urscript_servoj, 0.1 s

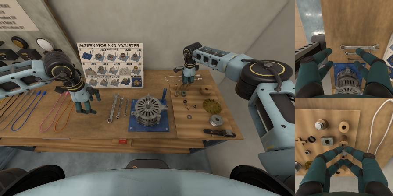R joints 90 23 -110 49 -86 79 -155, 617 -264 78, 0 -18 -98, 100 2 0, 2, tips 19 -7 131, 19 10 131, -19 6 130, -19 -6 130. L joints 108 73 -108 128 -86 86 54, 379 259 164, 1 0 -100, 100 0 1, 55, tips 19 35 132, 19 -36 131, -19 -35 131, -19 35 131. Torso joints 739. Base. Head 0 54. Camera 127 1 577, 58 0 -81, 0 -100 0
servoj([1.5792, 0.4035, -1.9278, 0.8497, -1.4926, 1.3829, -2.7105]) # right
rq_move(251) # right
set_thumb([0.019, -0.007, 0.131]) # right
set_index([0.019, 0.010, 0.131]) # right
set_middle([-0.019, 0.006, 0.130]) # right
set_ring([-0.019, -0.006, 0.130]) # right
servoj([1.8901, 1.2681, -1.8778, 2.2352, -1.5042, 1.5074, 0.9470]) # left
rq_move(130) # left
set_thumb([0.019, 0.035, 0.132]) # left
set_index([0.019, -0.036, 0.131]) # left
set_middle([-0.019, -0.035, 0.131]) # left
set_ring([-0.019, 0.035, 0.131]) # left
set_torso([0.739])
set_base([0.000, 0.000, 0.0000])
set_head([0.0015, 0.9498])

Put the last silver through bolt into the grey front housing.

servoj([1.5877, 0.4090, -1.9267, 0.8622, -1.4925, 1.3888, -2.7050]) # right
rq_move(254) # right
set_thumb([0.019, -0.002, 0.129]) # right
set_index([0.019, 0.003, 0.128]) # right
set_middle([-0.019, 0.000, 0.127]) # right
set_ring([-0.019, 0.001, 0.128]) # right
set_thumb([0.019, 0.036, 0.131]) # left
set_index([0.019, -0.035, 0.131]) # left
set_ring([-0.019, 0.034, 0.131]) # left
set_base([0.000, 0.000, 0.0002])
set_head([-0.0001, 0.9497])
